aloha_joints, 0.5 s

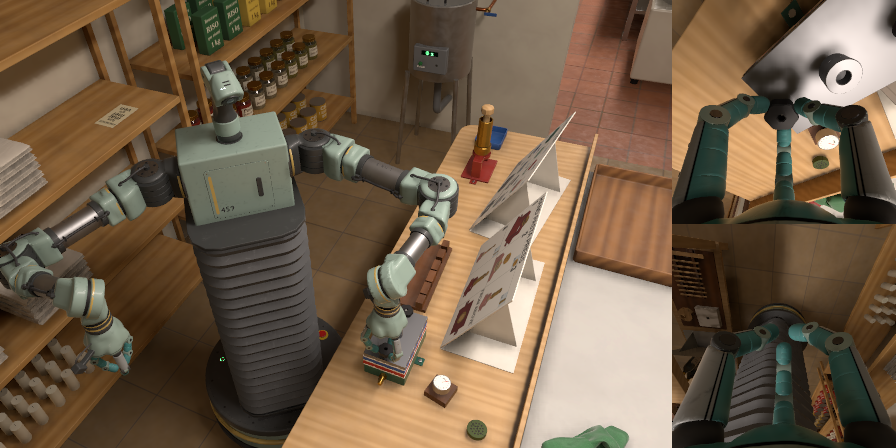R joints 81 64 -72 113 -134 125 -22, 432 -351 182, 0 0 -100, -89 -45 0, 14, tips 0 -15 147, 13 8 147, -13 8 146. L joints 89 46 -96 97 -123 100 152, 514 262 109, 0 0 -100, -66 75 0, 31, tips 0 21 146, 21 -14 146, -21 -12 146. Torso joints 385. Base. Camera 1314 -13 1278, -73 16 -67, 25 97 -5
[1.547, 0.804, -1.677, 1.696, -2.142, 1.743, 2.652, 0.22, 0.000, 0.021, 0.146, 0.021, -0.014, 0.146, -0.021, -0.012, 0.146, 1.406, 1.121, -1.257, 1.966, -2.337, 2.176, -0.391, 0.10, 0.000, -0.015, 0.147, 0.013, 0.008, 0.147, -0.013, 0.008, 0.146, 0.385, 0.000, 0.000, 0.000]

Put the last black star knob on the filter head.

[1.601, 0.794, -1.769, 1.686, -2.074, 1.666, 1.922, 0.12, 0.001, 0.008, 0.140, 0.000, -0.004, 0.135, 0.000, -0.004, 0.136, 1.406, 1.121, -1.257, 1.967, -2.337, 2.176, -0.391, 0.10, 0.000, -0.014, 0.147, 0.013, 0.008, 0.147, -0.013, 0.008, 0.146, 0.385, 0.000, 0.000, 0.000]
